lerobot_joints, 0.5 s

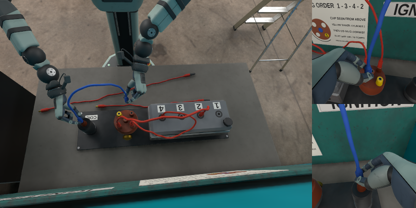R joints 113 36 38 88 2 13 7, 680 -164 163, 34 70 -63, 90 -43 1, 2, tips 12 30 104, 14 51 105, 5 38 52, -9 36 47. L joints 124 18 46 103 29 29 37, 621 29 212, 39 -65 -65, -86 -51 0, 2, tips 12 -30 105, 13 -52 106, 6 -38 52, -8 -36 47. Torso joints 712. Base. Camera 896 73 829, -37 10 -92, 9 99 7
{"right_j1.pos": 113.4, "right_j2.pos": 36.1, "right_j3.pos": 38.2, "right_j4.pos": 87.7, "right_j5.pos": 2.0, "right_j6.pos": 13.4, "right_j7.pos": 6.6, "right_grip.pos": 2, "right_thumb_x.pos": 11.9, "right_thumb_y.pos": 29.9, "right_thumb_z.pos": 104.4, "right_index_x.pos": 14.0, "right_index_y.pos": 50.9, "right_index_z.pos": 105.5, "right_middle_x.pos": 5.4, "right_middle_y.pos": 38.1, "right_middle_z.pos": 52.4, "right_ring_x.pos": -8.6, "right_ring_y.pos": 35.9, "right_ring_z.pos": 47.1, "left_j1.pos": 124.1, "left_j2.pos": 18.1, "left_j3.pos": 46.2, "left_j4.pos": 102.8, "left_j5.pos": 28.5, "left_j6.pos": 29.5, "left_j7.pos": 37.1, "left_grip.pos": 3, "left_thumb_x.pos": 12.1, "left_thumb_y.pos": -30.1, "left_thumb_z.pos": 104.8, "left_index_x.pos": 12.7, "left_index_y.pos": -52.3, "left_index_z.pos": 105.7, "left_middle_x.pos": 5.7, "left_middle_y.pos": -37.7, "left_middle_z.pos": 52.3, "left_ring_x.pos": -8.2, "left_ring_y.pos": -36.0, "left_ring_z.pos": 46.5, "t1.pos": 712.0, "forward.pos": 0.0, "left.pos": 0.0, "turn_left.pos": 0.0}

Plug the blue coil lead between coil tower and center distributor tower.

{"right_j1.pos": 110.1, "right_j2.pos": 35.4, "right_j3.pos": 37.5, "right_j4.pos": 86.6, "right_j5.pos": -0.1, "right_j6.pos": 14.5, "right_j7.pos": 5.8, "right_grip.pos": 0, "right_thumb_x.pos": 16.9, "right_thumb_y.pos": 63.4, "right_thumb_z.pos": 85.8, "right_index_x.pos": 19.7, "right_index_y.pos": 17.8, "right_index_z.pos": 85.6, "right_middle_x.pos": 5.4, "right_middle_y.pos": 38.1, "right_middle_z.pos": 52.4, "right_ring_x.pos": -8.6, "right_ring_y.pos": 35.4, "right_ring_z.pos": 47.2, "left_j1.pos": 123.8, "left_j2.pos": 18.0, "left_j3.pos": 46.2, "left_j4.pos": 102.1, "left_j5.pos": 28.3, "left_j6.pos": 29.1, "left_j7.pos": 36.9, "left_grip.pos": 0, "left_thumb_x.pos": 14.5, "left_thumb_y.pos": -48.0, "left_thumb_z.pos": 97.8, "left_index_x.pos": 15.6, "left_index_y.pos": -34.4, "left_index_z.pos": 98.8, "left_middle_x.pos": 5.7, "left_middle_y.pos": -37.8, "left_middle_z.pos": 52.3, "left_ring_x.pos": -8.2, "left_ring_y.pos": -36.0, "left_ring_z.pos": 46.5, "t1.pos": 711.6, "forward.pos": -0.1, "left.pos": 0.0, "turn_left.pos": 0.0}
